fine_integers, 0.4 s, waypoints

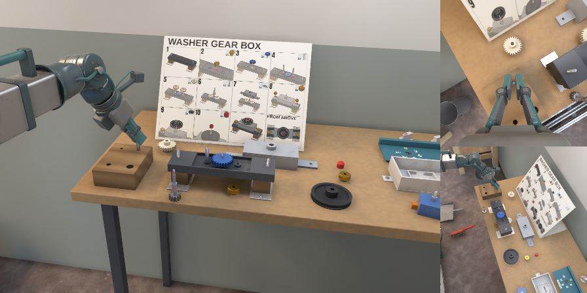R 745 -172 82, 47 -26 -84, -48 -88 0, 8. Camera -53 -495 507, 87 13 -47, 16 -99 2
74496,-17158,8175,27947,-7201,8183,753

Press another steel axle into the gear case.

74503,-17451,10965,27949,-7199,8180,0
